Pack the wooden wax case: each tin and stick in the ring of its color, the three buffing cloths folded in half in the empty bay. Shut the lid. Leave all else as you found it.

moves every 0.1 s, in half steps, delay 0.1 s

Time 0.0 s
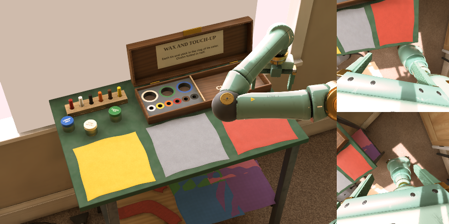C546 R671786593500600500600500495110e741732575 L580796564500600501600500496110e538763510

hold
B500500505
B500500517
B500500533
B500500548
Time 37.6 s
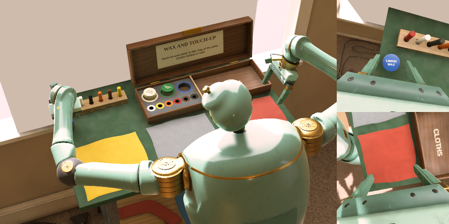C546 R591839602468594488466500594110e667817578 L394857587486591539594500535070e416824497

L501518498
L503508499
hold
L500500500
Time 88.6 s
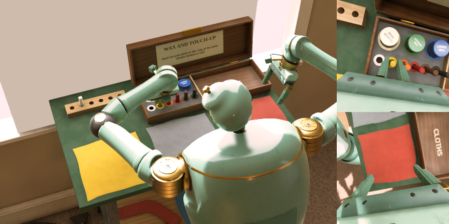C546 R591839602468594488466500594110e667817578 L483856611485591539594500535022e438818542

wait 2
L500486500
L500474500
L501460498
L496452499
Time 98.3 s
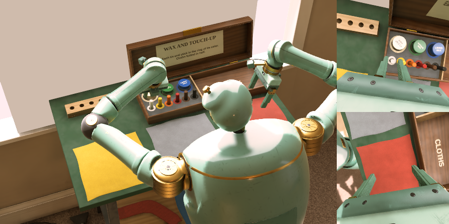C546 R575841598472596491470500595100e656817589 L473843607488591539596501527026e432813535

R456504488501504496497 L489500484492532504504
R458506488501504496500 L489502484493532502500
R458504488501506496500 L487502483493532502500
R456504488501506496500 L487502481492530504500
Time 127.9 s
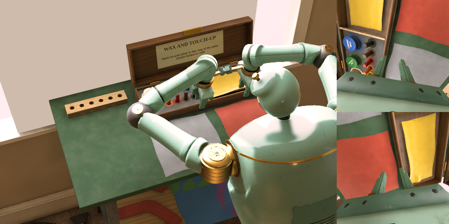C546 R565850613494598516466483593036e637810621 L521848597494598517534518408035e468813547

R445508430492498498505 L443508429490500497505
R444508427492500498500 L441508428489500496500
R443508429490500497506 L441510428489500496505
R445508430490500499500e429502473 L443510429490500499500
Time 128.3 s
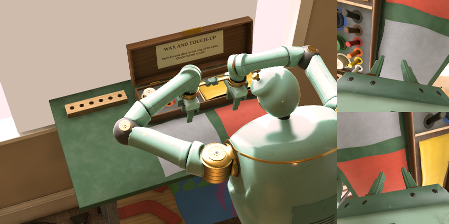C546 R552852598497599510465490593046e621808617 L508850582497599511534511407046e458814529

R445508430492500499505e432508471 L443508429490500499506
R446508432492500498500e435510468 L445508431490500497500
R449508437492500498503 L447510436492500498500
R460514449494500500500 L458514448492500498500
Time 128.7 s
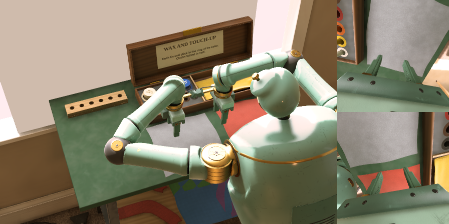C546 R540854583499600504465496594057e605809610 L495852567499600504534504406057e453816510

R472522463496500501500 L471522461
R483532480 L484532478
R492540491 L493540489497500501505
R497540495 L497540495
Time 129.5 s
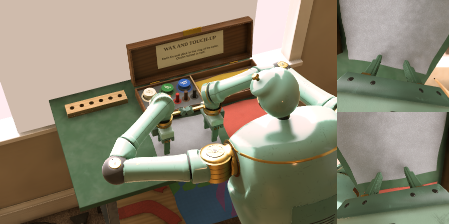C546 R532867574500600500465500594060e597818606 L488865558500600500534500406060e453820496

R500512500 L500510500
R500512500 L500510500
R500510500 L503510499
L503506499
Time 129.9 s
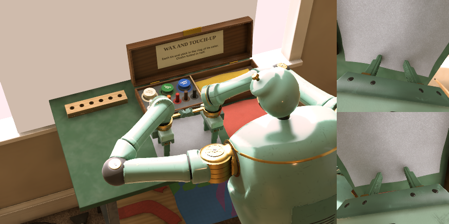C546 R532870574500600500466500594060e597820606 L488868558500600500534500406060e453821495

hold
hold
R501504498 L501504498
R501504498500500500492 L501506498500500500492
hold
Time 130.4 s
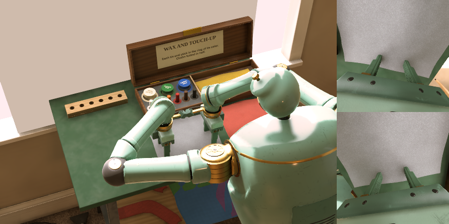C546 R532870574500600500466500594058e597820606 L488868558499600500535501406056e453821495

hold
R499504502
R499504502500500500493 L500506500499500497494
hold
L501506498500500500500
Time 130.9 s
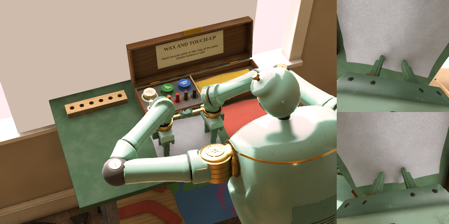C546 R532870574500600500466500594047e597820606 L488868558500600500535500406048e453821495

R500504500500500500494 L501506498500500500493
hold
R500504500500500500492 L500506500498500499493
hold
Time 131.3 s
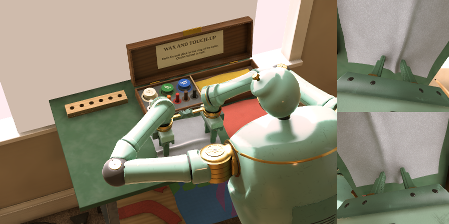C546 R532870574500600500466500594042e597820606 L488868558500600501535501406041e453821495

R500504500500500500494 L500504500500500500492
hold
hold
R500504500500500500492 L501504498498500499494
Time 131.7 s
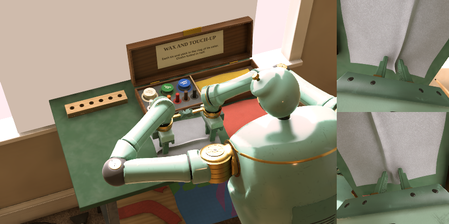C546 R532870574500600500466500594030e597820606 L488868558499600501535501406029e453821495

hold
hold
R502504501500500500494 L501504498501500498492
hold
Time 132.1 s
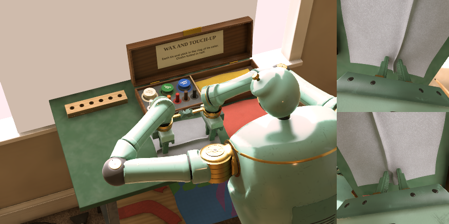C546 R532870574500600500466500594023e597820606 L488868558499600500535500406024e453821495

hold
hold
R500504500502500501492 L501504498498500499494
hold
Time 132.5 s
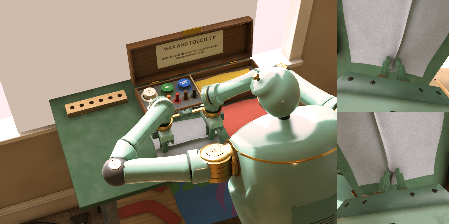C546 R532870573500600500466500594011e597820606 L488868558500600501535500406013e453821495

hold
hold
R499504502500500500496 L500504500500500500495
hold
hold
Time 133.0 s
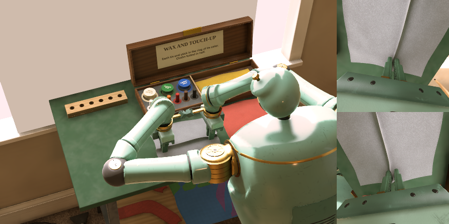C546 R532870573500600500465500594010e597820606 L488868558500600500535500406007e453821495

hold
R502504501500500500495
hold
R500504500
hold
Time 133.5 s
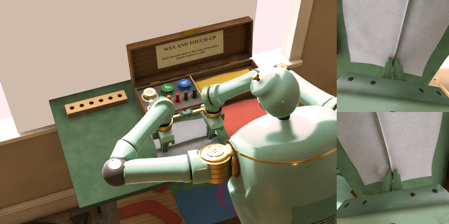C546 R532870574499600500465499594004e597820606 L488868558500600500535500406007e453821495

hold
hold
R502504501498500499490
hold
hold
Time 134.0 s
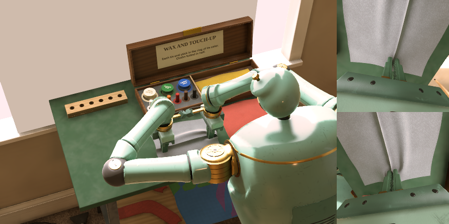C546 R532870574499600500465500594003e597820606 L488868558500600500535500406007e453821495

hold
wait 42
R503496499 L499494502
R503486499e498494499 L499486502
R501474498e497486497 L499474502500500500495
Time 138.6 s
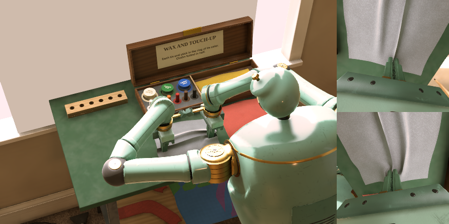C546 R532869574500600500465500594002e598820606 L488868558500600500535500406004e453821495

R501464498e497476497 L500464500
R501458498502502501500e499468497 L501458498
R502456501e499466497 L501456498499502502500
R502454501 L502454501
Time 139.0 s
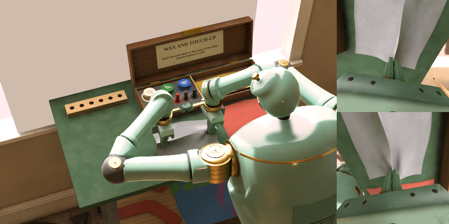C546 R532861574499600500466500594002e597815606 L488860558500600500534500406002e453819496

R502454501502500501500 L503454503502502501500
R503450503508500502500 L501450504508500502500
R504444506511500504500 L503444505511500504500
R504442506513500504500 L504442506513500504500
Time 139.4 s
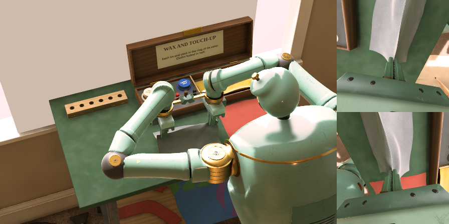C546 R533850575498600504466496594002e598806605 L488849559499600504534504406002e453816498

R504440506513500504500 L504442508513500506500
R504446506513500504500e506456489 L504446508513500506500
R504452506511500504500e505466491 L504452506511500504500
R503460505510500503500 L503460505510498503500
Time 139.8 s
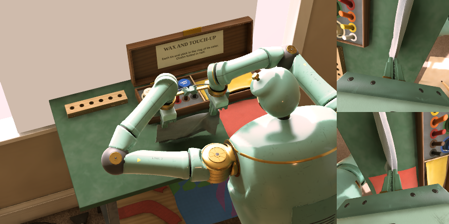C546 R534838576495599514466485593002e599795603 L489836560495599514533515407002e453812499

R503468503508500502500 L501468504508498502500
R501476503506500502500 L501476503506500502500
R502484501506500502500 L502484501
R502492501 L502492501502500501500
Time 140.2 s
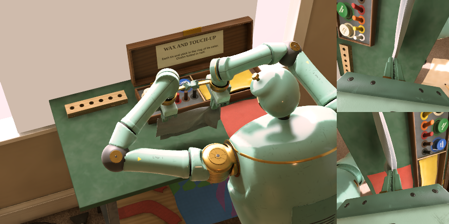C546 R534831577493598519467480592002e600789601 L489830561493598519533520408002e453809500

hold
hold
hold
hold
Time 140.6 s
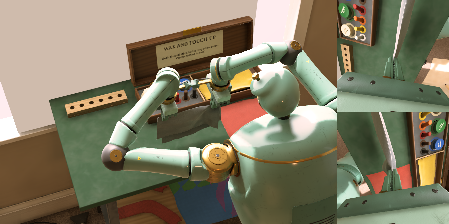C546 R534831577493598520467479592002e601788601 L489829561493598520533521408002e453809500

hold
R505498504 L505498504
R510498508 L510498508501500503500
R517498514502500501500 L517498514
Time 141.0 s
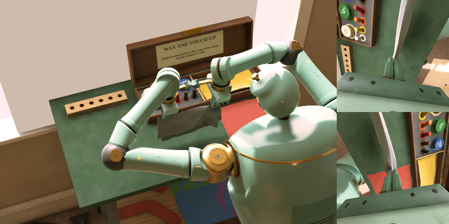C546 R535831578493598520467479592002e601788601 L490829562493598520533521408002e453809501

R522498518 L520496517502500501500e501488521
R526496523502500501500 L525496521504500501500e503480522
R529494526504500501500 L532494525e503480530
R534494530 L536494531504500501500
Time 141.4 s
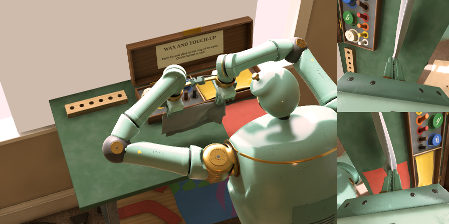C546 R539830582492597521467477592002e606788604 L495829566492597521533523409002e454806506

R539496534504500499500 L539494536504500501500
R546494540504500499500 L544494540506500502500
R551492544506500502500e556510529 L550494541506500502500
R552492546506500502500 L552492546506500500500
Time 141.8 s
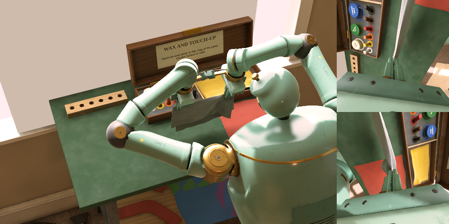C546 R549829590491597524467474591002e615788609 L504828574490597524533526409002e456802517

R553492549506500500500 L555492550506500500500
R557492552506500500500 L557494550506500502500
R557492552506500502500 L557492550508500502500
R557492550506500502500 L557492550508500502500
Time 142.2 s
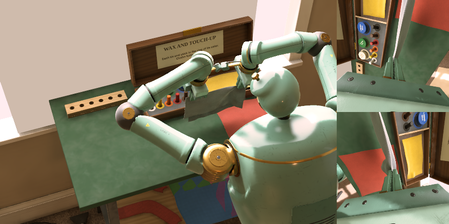C546 R561828602489595528467470590002e629790615 L516826585489596527533529410002e463797532

R557492550506500500500e565520515 L557492550508500502500e542492564
R553492551506500500500 L553492551
R550494554506502502500 L550494554506500502500
R541494553506502502500 L541494555508500502500
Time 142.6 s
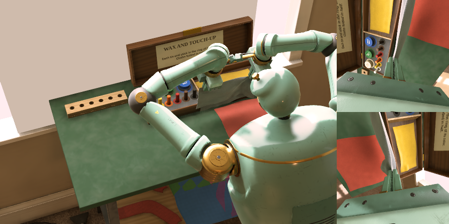C546 R573826613488594532467466588002e644794618 L528825597488594531533533411002e472794547

R533494555506500502500 L533496555508502501500
R522498554 L522498554506502500500
R517500552504500501500 L517498552506500502500
R510500552 L509500551
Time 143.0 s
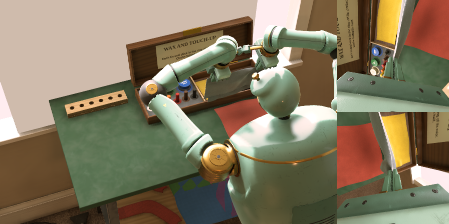C546 R580826625487593534468464587002e653799618 L535824609487593534532537413002e481794556

R504500552504500501500e500530506 L504500554504500501500e522524528
R497502554504500501500e491532508 L497502556
R493502554504500501500 L493504554504500501500
R488502555504500501500 L488504555
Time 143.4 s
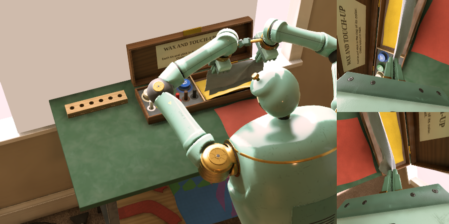C546 R580827638487592536468462587002e654805620 L536825621486592536532538413002e487798562

R484504556504500501500 L484504556504500501500
R481504557504500501500 L481506557504500501500
R481504557504500501500 L481504557506500502500
R483502551506500502500e470528503 L483502553
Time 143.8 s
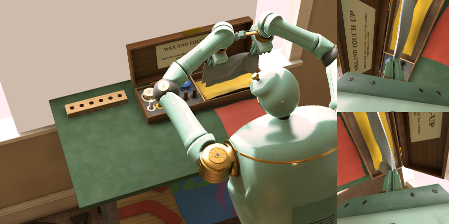C546 R577828650486592537468461586002e649810621 L533826634486592537532540414002e492803567

R485502546e470528501 L484502548
R487504540 L484504541504500501500
R489502534 L486504536
R491500529504502501500 L488502530
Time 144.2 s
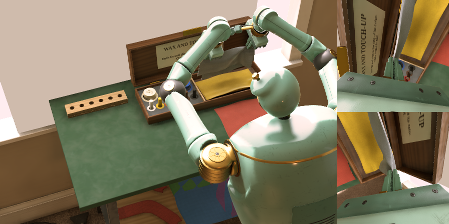C546 R574829661486591538468459586002e642815621 L530827644485591539532541415002e497806570

R491498522 L491500522
R493500515 L495498515
R497500510 L494498511e507510504
L496500505502500501500
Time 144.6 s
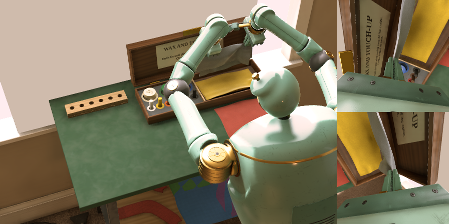C546 R573830665486591539469458585002e638816621 L528828649485591539532542415002e501807572

hold
hold
hold
hold
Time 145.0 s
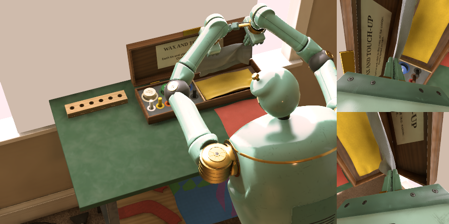C546 R572829666486591540469458585002e638817621 L528828649485591539532542415002e501808572

hold
hold
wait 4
R500504500 L501504498
R498512499 L501512498
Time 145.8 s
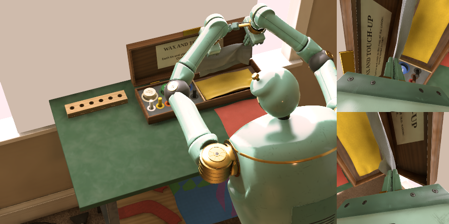C546 R572830666486591540469458585002e638817621 L528828649485591539532542415002e501809572

R499520497 L500520500
R499526497 L500526500
R500530500 L499530497
R500532500499500502500 L499532497
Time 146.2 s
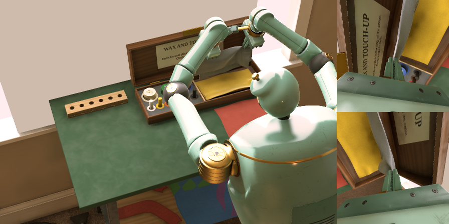C546 R572834666486591540469458585002e639820621 L528833650485591539532542415002e500811572

R499530496 L499530496
R502526492 L502526492
R504522489 L504522487
R505520485 L506520483
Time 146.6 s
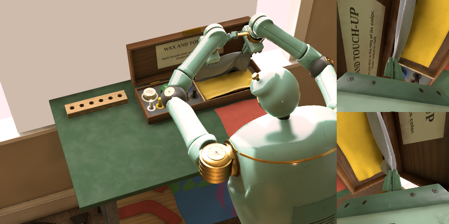C546 R572841665485591539469458585002e640825621 L528839649485591540532542415002e498816572

R507516479 L507516479
R510512476 L510512476
R511510472 L511512472
R511512472 L509512471
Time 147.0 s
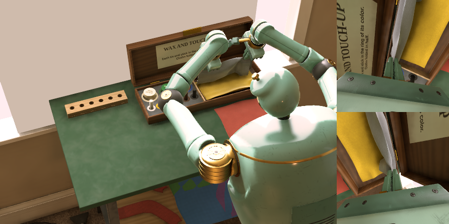C546 R574845661485591540469458585002e644827621 L529843645485590540532543415002e495818570

R511512472 L509512471498502499500
R511514472498500499500e513512498 L511514472
R509520471495498496500 L511518472496500499500
R509524473495500496500 L509522473494498498500
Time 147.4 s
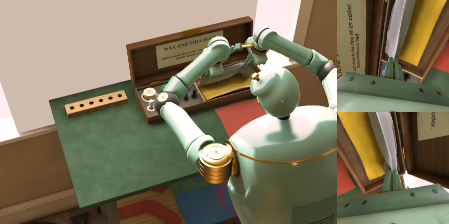C546 R576848655485591539469458585002e648829621 L531847639485591539531542415002e491820568

R510524476494500498500 L508524475495500496500
R510524476494500498500 L510524476495500496500
R509524478494500498500 L510526476494500498500
R509524480494500498500 L507526479494500498500
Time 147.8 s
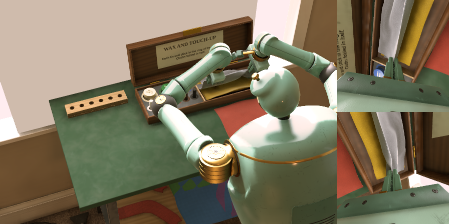C546 R578854650487593536468462587002e651831620 L533852633487592536532538413002e489822567

R506526481494500498500 L506526481494500498500
R506526483494500498500 L506524483494500498500
R505524485 L505524485494500498500
R504522489496500499500 L506522487
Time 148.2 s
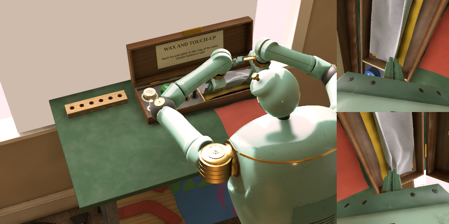C546 R579860646488594531467466588002e653834619 L535858629488594532533534412002e488824566

R503520490 L506520489498500499500
R504518493498500499500 L502518492498500499500
R504516493498500499500 L502514494498500499500
R502512494 L502512494498500499500
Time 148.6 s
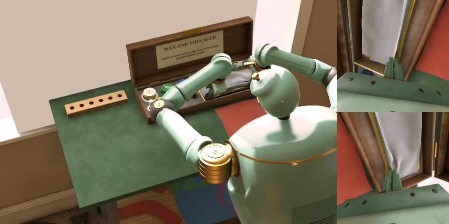C546 R580864644489595530467468589002e654836619 L535863627489595530533532411002e488827566

hold
hold
hold
hold
